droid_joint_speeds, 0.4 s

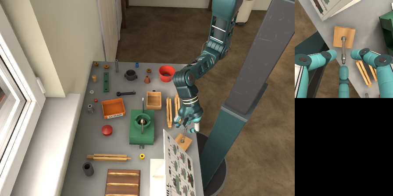R joints -87 -21 121 38 -87 110, 22 196 164, 0 0 -100, 94 -35 0, 30, tips 0 -23 152, 20 12 153, -20 12 153. Torso joints 841. Base. Camera -158 759 1042, 36 -52 -78, -80 -60 3

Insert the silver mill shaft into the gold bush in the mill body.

[-0.01, 0.00, -0.29, 0.02, 0.23, -0.17, 0.80, 0.000, 0.000, 0.000, 0.000, 0.000, 0.000, 0.000, 0.000, 0.000, 0.000, 0.000, 0.000, 0.000]
